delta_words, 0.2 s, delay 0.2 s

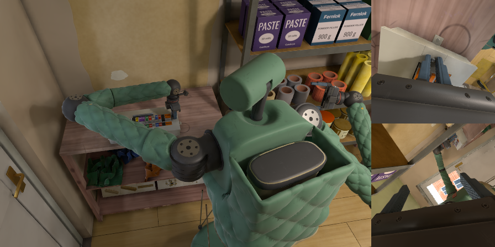R 615 867 1056, -99 -5 13, -10 92 -37, 110. L -89 1072 1134, 0 100 0, 34 0 -94, 13. Base. Camera 1139, -2 71 71, 100 2 0

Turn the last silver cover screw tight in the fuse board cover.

R right 0 tipaway 0 L right 0 ccw 50 close 1
